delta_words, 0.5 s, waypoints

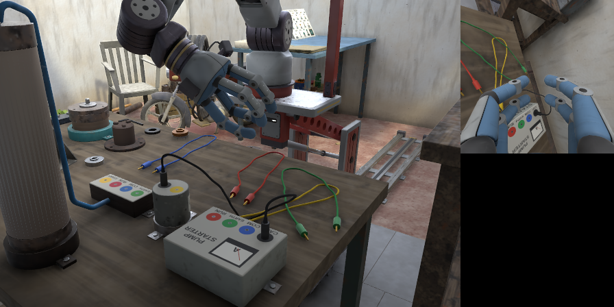R 45 197 642, 77 60 -20, 38 -69 -62, 24, tips 18 -20 146, 18 20 146, -18 20 146, -18 -20 147. Camera 395, 0 38 93, 100 1 0

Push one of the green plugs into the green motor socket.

R right 57 down 54 near 20 tipnear 6 ccw 25 tipleft 25 open 1i500501500m500500500r500500500
